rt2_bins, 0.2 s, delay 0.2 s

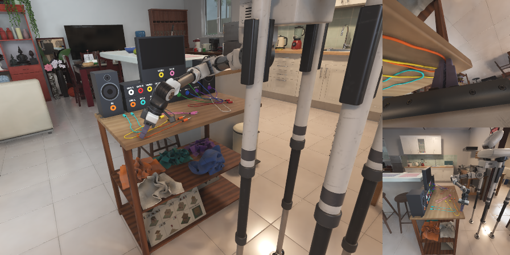R 533 371 815, 25 46 -85, -88 48 0, 2. Base. Camera -313 671 1209, 77 -51 -39, -57 -82 -5

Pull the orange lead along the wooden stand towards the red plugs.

0 130 124 138 126 129 128 247 128 128 128
